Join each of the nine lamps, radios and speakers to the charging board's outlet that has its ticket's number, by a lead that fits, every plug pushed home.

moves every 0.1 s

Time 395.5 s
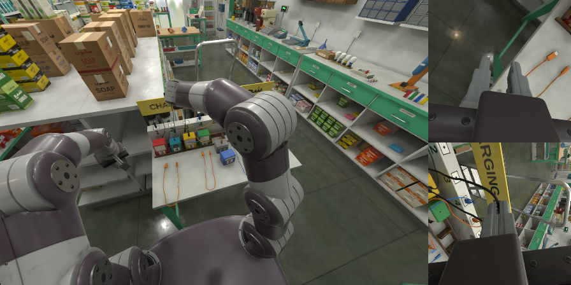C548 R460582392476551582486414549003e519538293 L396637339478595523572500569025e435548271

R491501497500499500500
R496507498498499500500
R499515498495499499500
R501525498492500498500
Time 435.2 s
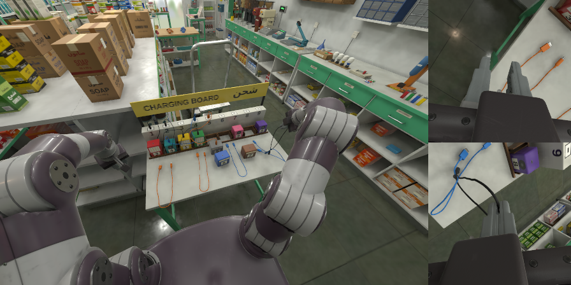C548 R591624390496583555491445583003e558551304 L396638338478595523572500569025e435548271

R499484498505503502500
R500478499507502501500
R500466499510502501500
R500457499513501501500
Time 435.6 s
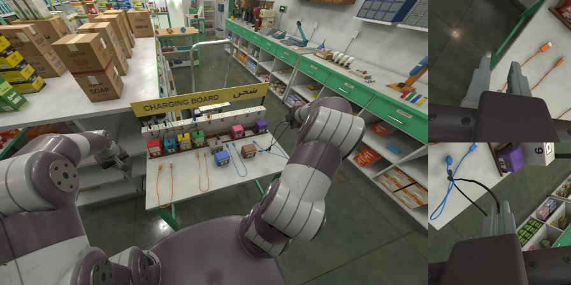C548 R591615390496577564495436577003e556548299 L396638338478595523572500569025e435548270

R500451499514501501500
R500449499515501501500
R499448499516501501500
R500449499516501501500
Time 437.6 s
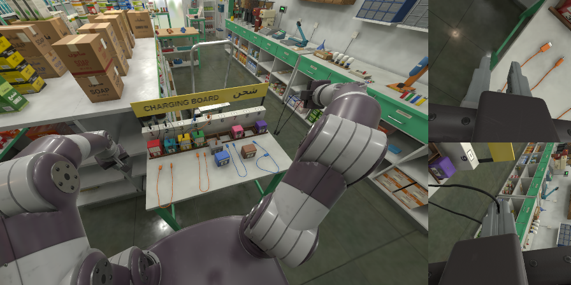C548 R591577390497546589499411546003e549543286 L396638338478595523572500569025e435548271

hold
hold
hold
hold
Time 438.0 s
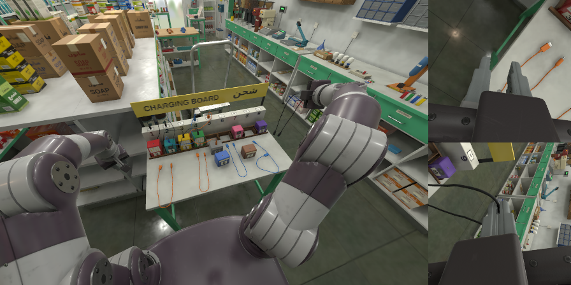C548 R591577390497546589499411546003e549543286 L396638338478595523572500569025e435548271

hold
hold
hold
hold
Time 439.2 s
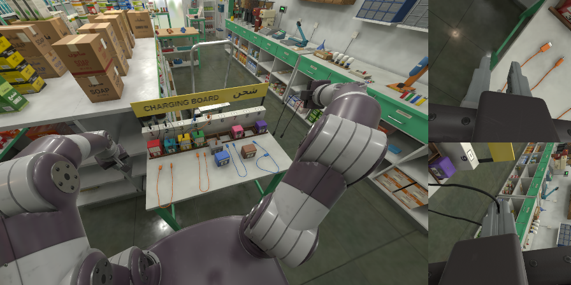C548 R591577390497546589499411546003e549543286 L396638338478595523572500569025e435548271

R491499503
R484499506500499500500
R478499509500498500500
R469500512500496500500
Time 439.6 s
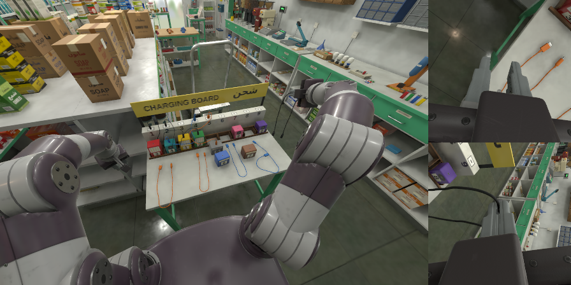C548 R586578392497546589498411546003e547543286 L396638338478595523572500569025e435548271

R461500515500495500500
R453500517500495500500
R446500518500494500500
R440500518500493500500
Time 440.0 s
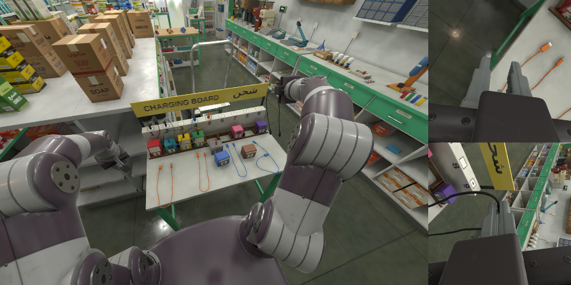C548 R568578400491547588495412547003e544542287 L396638338478595523572500569025e435548271

R435500517500493500500
R432500514500493500500
R432501511499492501500
R434500507500492501500
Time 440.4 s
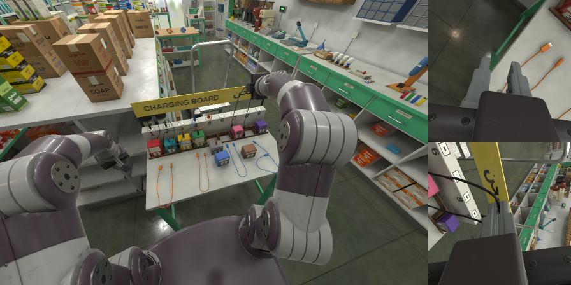C548 R541579407483548586490412547003e540541290 L396638338478595523572500569025e435548270

R434500504500492500500
R434500500500492500500
R435500497500492500500
R435500493500492501500
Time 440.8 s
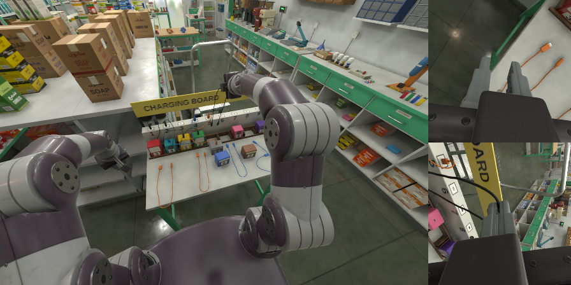C548 R512580409474548584485412546003e535540293 L396638338478595523572500569025e435548270

R435500490499492501500
R436500486499493500500
R436500483500493500500
R439500481500492501500
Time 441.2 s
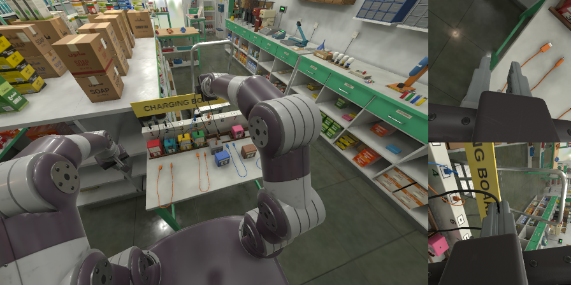C548 R482581404465549580479413545003e528539295 L396638338478595523572500569025e435548270

R444500479500493501500
R450500478500494500500
R457500479500495500500
R466500482499495500500
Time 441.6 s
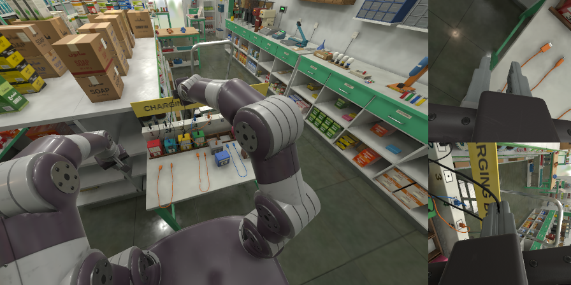C548 R460581396458549576476413543003e522540295 L396638338478595523572500569025e435548270

R474501485499496500500
R481502488
R488503491499499500500
R494509494498500499500
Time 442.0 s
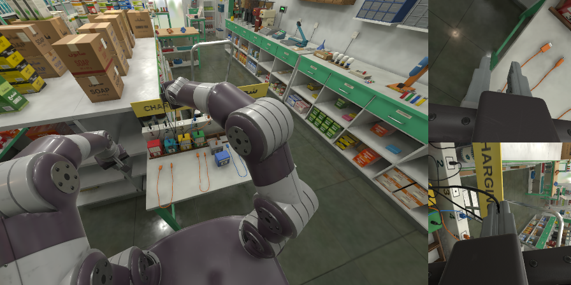C548 R451582391455550574474414543003e520541294 L396638338478595523572500569025e435548270

R499518497495501498500
R501529498492502496500
R502537498490504494500
R502542497488505494500
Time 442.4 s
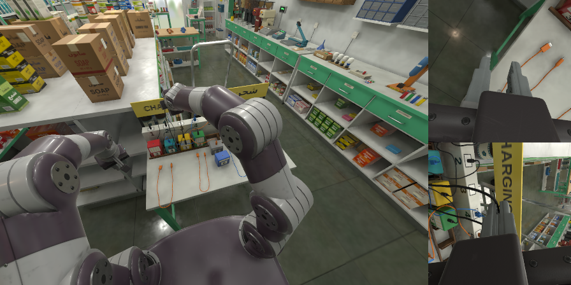C548 R450592390459559570471419551003e516543298 L396638338478595523572500569025e435548271

R502543496488504494500
R502543496488504494500
R502543496488504494500
R502541496488504494500
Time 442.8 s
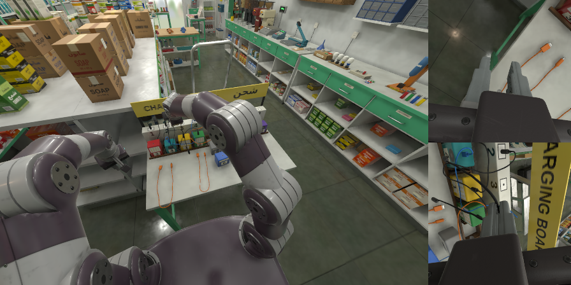C548 R451613389471575559468434568003e510548304 L396638338478595523572500569025e435548270

R502537496489504494500
R503529493492504496500
R505522488494504497500
R507516479495503498500
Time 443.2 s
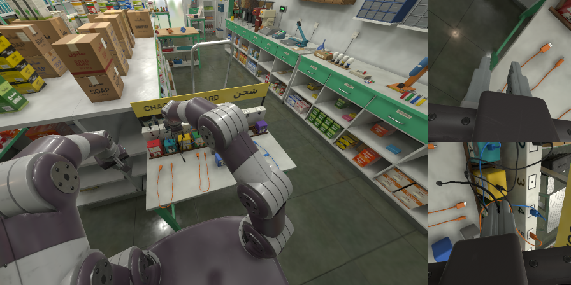C548 R451626387479584551468445577003e506553308 L396639337478595523572500569025e435548270

R509513471495504498500
R510511468495504498500
R511512467495504498500
R511515466495504498500
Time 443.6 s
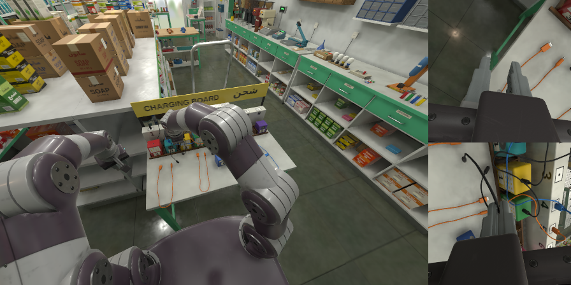C548 R455632373485588545472452583003e507550303 L396638338478595523572500569025e435548270

R512520465494503498500
R511525466492502498500
R511529467491501497500
R511535466490500497500
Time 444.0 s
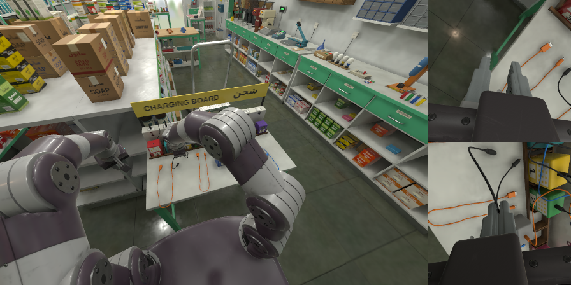C548 R459641361489592538474460588003e507550300 L396638338478595523572500569025e435548271

R512539463490500497500
R512540462489500497500
R513541461489500497500
R513541461489500497500
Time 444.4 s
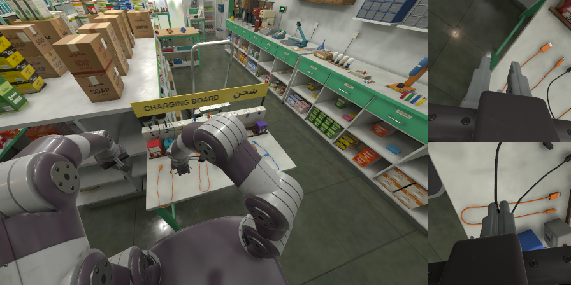C548 R464661343494597522472477593003e504554300 L396638338478595523572500569025e435548271

R513540461489500497500
R512539462489500497500
R511537465490500498500
R509534471492500499500
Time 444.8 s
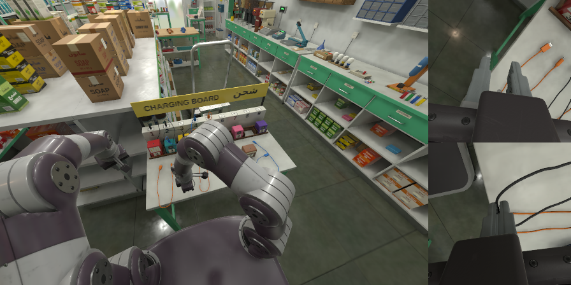C548 R469678327499600507471493596003e498561302 L396638338478595523572500569025e435548271

R508530477493500499500
R506525485
R503519492498500500500
R501511496
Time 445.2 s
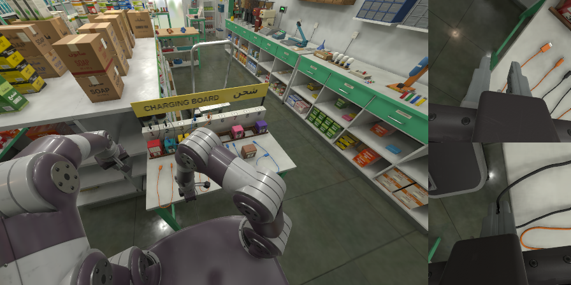C548 R472690321501600500472500596003e493568304 L396638338478595523572500569025e435548271

R501505499500500500521
R501502499
hold
hold
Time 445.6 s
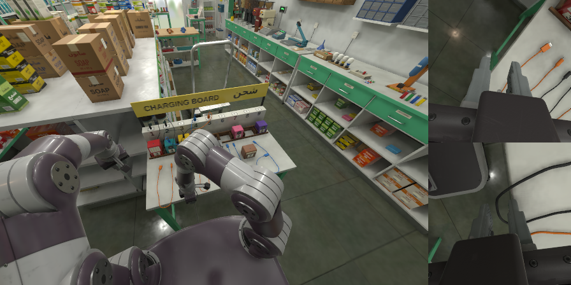C548 R471691320501600500472500596024e492569305 L396638338478595523572500569025e435548271

hold
hold
R501497500
R501488500
R501476499
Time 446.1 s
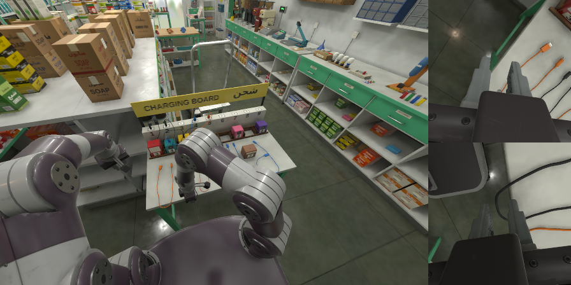C548 R472688320501600500472500596024e493568304 L396638338478595523572500569025e435548270

R501465499
R501461499
R501471500
R501484500
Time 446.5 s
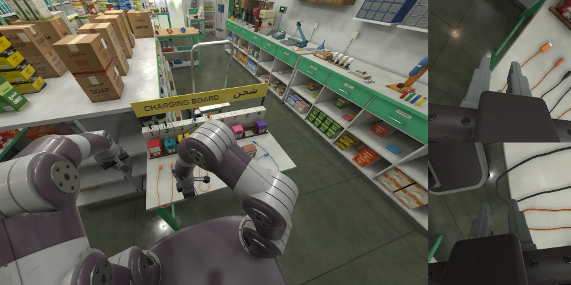C548 R471675321500600500472500596024e499557300 L396638338478595523572500569025e435548271

hold
R500498499
hold
hold
hold
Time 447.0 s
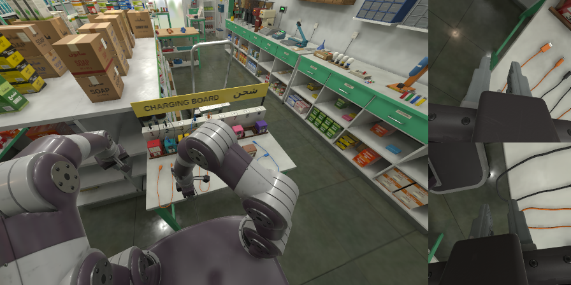C548 R471674320501600500472500596024e500557299 L396638338478595523572500569025e435548271

hold
R502499500
hold
R502500499
hold
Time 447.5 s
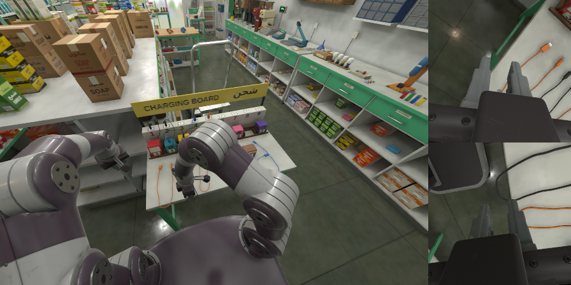C548 R472674320501600500472500596024e500557299 L396638338478595523572500569025e435548271

hold
hold
B503503500
R501499500 B513511500
B524521500
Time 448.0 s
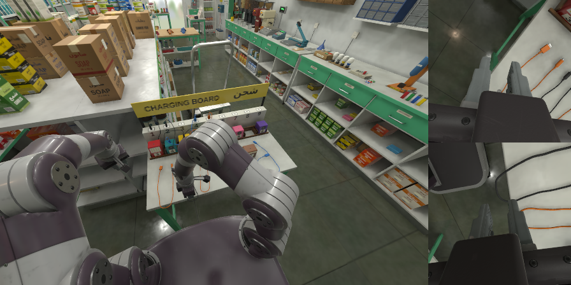C548 R471674321500600500472500596024e498557301 L396638338477595523572500569025e433548272

B532529500
B534531500
B529526500
B518516500
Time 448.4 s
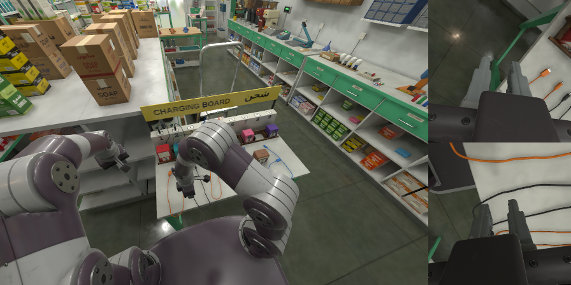C548 R473674320501600500472501596024e502557298 L397639337478595522572500569025e437548269

hold
hold
hold
hold
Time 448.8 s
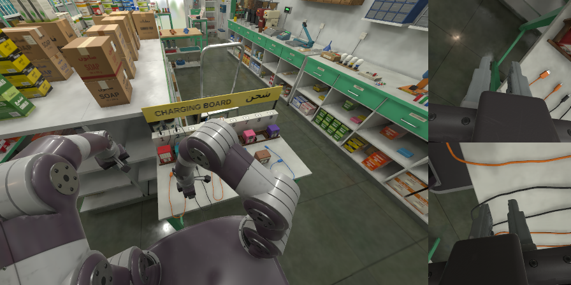C548 R472674320500600500472500596024e500556300 L397638337477595523572500569025e435548271

hold
hold
hold
hold
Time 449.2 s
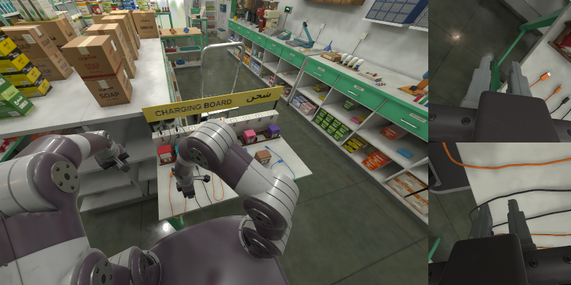C548 R472674321501600500472500596024e500557299 L397639338478595523572500569025e436548270

hold
hold
R506500505501497497526
R513500511502493493500
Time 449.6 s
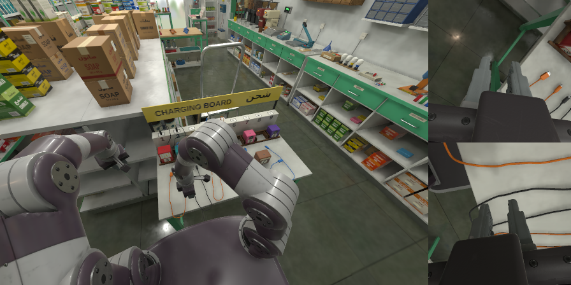C548 R472674321501600500471500596024e500557300 L396638338478595523572500569025e435548271

R524502522505487488500
R534503531508481483500
R540503538511476479500
R541504540513474477500
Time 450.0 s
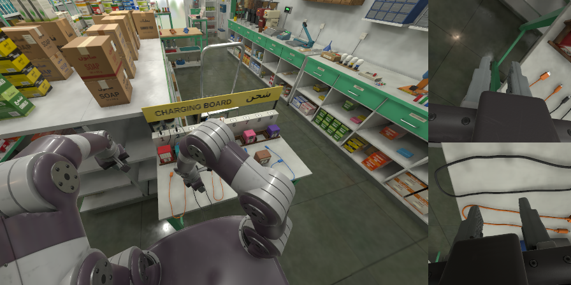C548 R486675334523596513446501584050e499560303 L396638338478595523572500569025e435548271

R535504539515473479500
R528504535517472482500
R519503532518471484500
R510503529518471487500
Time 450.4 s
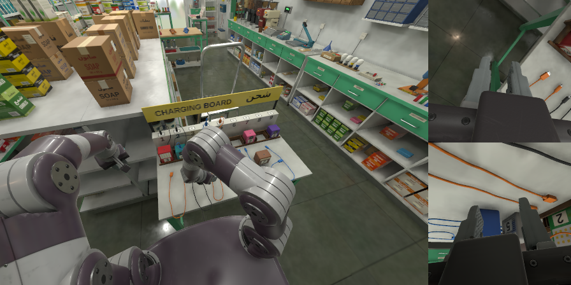C548 R498678350536581546418504557050e498567305 L396638338478595523572500569025e435548270

R499504526518469490500
R489505523517468493500
R478504520516466497500
R469504517514465500500
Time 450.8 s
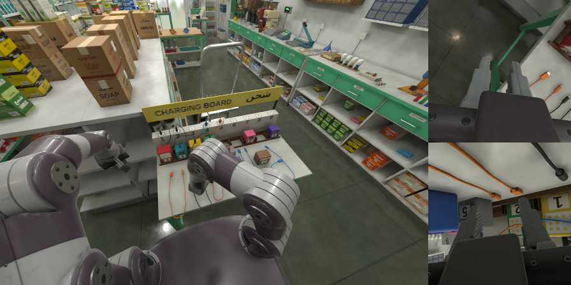C548 R494680361515563576401506515050e499577304 L396638338478595523572500569025e435548271

R462504514512466503500e516523499 Le500499500
R459504511509468505500
R465502508505473505500
R474501504503480505500
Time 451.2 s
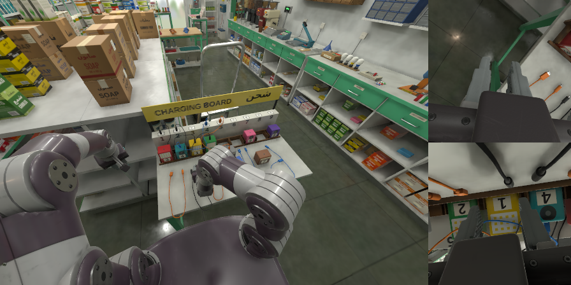C548 R478681366477552582404502471050e504584305 L396637338478595523572500569025e435547271

R485500502501488503500
R494499500500495502500
hold
hold
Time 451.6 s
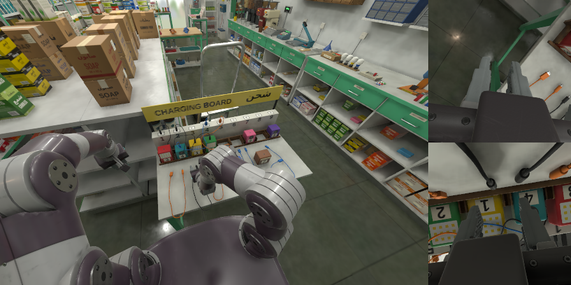C548 R474681367467551580408500462050e506586306 L396638338478595523572500569025e435547271

hold
R500502502501500500474
R500505505
R501509507
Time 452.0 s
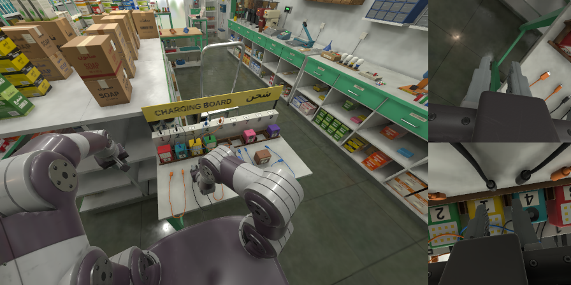C548 R473682368467550580408500461024e505587307 L396638338478595523572500569025e435547271

R501511508500501500500
R501512505
R501511502
R501508500
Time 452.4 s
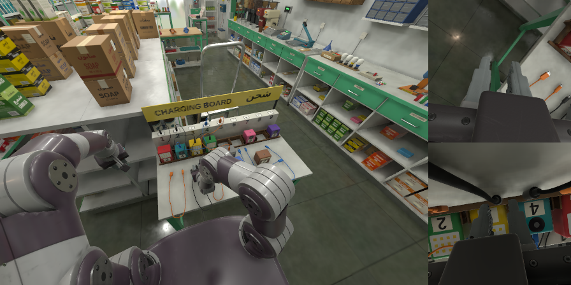C548 R474687370467550580407500462024e504592310 L396638338478595523572500569025e435547270

R501504499
R501502499
R500502499
hold
